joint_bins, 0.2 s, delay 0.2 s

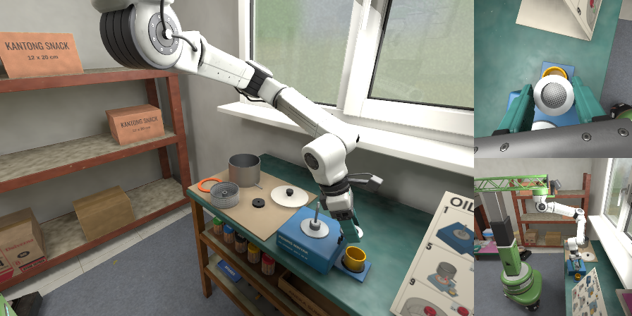R joints -8 75 115 105 -49 -49 139, 620 -361 133, 14 -43 -89, -95 -31 -1, 53. Torso joints 524. Base. Camera 91 -445 562, 66 61 -43, 67 -74 -2

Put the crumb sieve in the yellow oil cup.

131 130 129 123 122 133 136 132 128 128 128 128
